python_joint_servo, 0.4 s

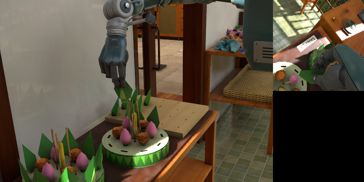R joints 96 16 -99 92 -68 61 142, 461 120 284, 5 -17 -98, -30 94 -18, 4, tips 15 37 125, 23 57 126, 7 55 126, -10 41 61, -21 40 55. Torso joints 822. Base. Camera -67 937 601, 47 -81 -34, -87 -49 -4
arm.servo_j([1.679, 0.279, -1.729, 1.599, -1.186, 1.062, 2.475])
arm.gripper.move(0.004)
arm.move_thumb(0.015, 0.037, 0.125)
arm.move_index(0.023, 0.057, 0.126)
arm.move_middle(0.007, 0.055, 0.126)
arm.move_ring(-0.010, 0.041, 0.061)
arm.move_little(-0.021, 0.040, 0.055)
torso.move(0.822)
base.move(0.000, 0.000, 0.000)

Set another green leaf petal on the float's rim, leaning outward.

arm.servo_j([1.589, 0.180, -1.882, 1.573, -1.365, 0.823, 2.720])
arm.gripper.move(0.000)
arm.move_thumb(0.015, 0.042, 0.123)
arm.move_index(0.023, 0.054, 0.125)
arm.move_middle(0.006, 0.052, 0.124)
arm.move_ring(-0.010, 0.040, 0.062)
torso.move(0.820)
